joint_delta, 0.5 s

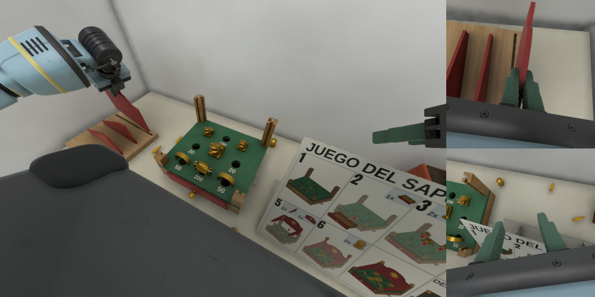R joints 111 42 -51 128 -102 101 53, 465 -145 326, 52 24 -82, 43 -90 0, 49. L joints 123 85 -93 99 -124 95 91, 448 654 191, 10 56 -82, 98 -17 0, 7. Torso joints 409. Base. Camera 179 36 508, 55 29 -78, 47 -88 0

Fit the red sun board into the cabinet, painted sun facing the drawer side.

L545524580605570462240493
